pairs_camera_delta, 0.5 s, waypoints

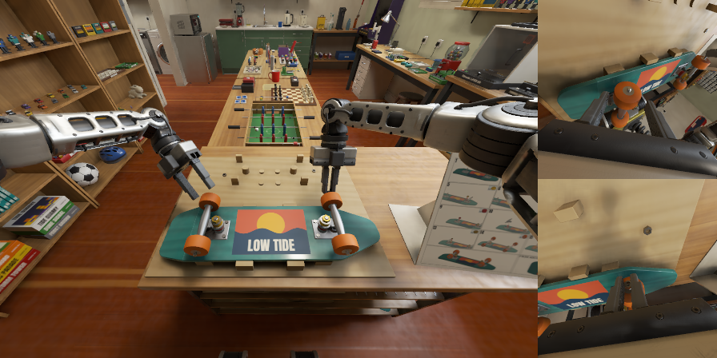R 172 29 515, 0 96 29, 100 0 0, 12. L -183 29 486, 56 82 14, 77 -44 -46, 63. Base. Head 0 45. Camera 473, 0 -71 -71

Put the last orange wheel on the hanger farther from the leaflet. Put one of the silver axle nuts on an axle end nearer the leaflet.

R: position x=+0 y=+5 z=-3 grip=-12 | L: position x=+0 y=+0 z=+0 | base forward=+0 left=+0 turn_left=+0.0 | head pan=-0.1 tilt=-0.1
